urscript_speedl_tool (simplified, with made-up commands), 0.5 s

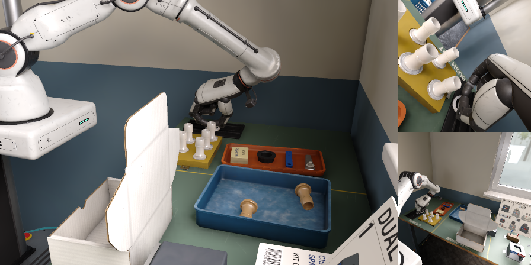R 33 440 1193, -7 91 40, -97 -16 19, 0, tips 25 55 154, 26 77 157, 9 62 93, -14 58 82, -31 59 74. Base. Camera 478, 0 36 93, 100 0 0

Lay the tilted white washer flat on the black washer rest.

speedl(in_tool([-0.029, -0.067, 0.012, 0.14, 0.44, -0.03]), a=5)
rq_move(255)
set_thumb([0.000, 0.000, 0.000])
set_index([0.000, 0.000, 0.000])
set_middle([0.000, 0.001, -0.002])
set_ring([0.001, 0.002, 0.001])
set_little([0.000, 0.000, 0.000])
set_base([0.000, 0.000, 0.000])
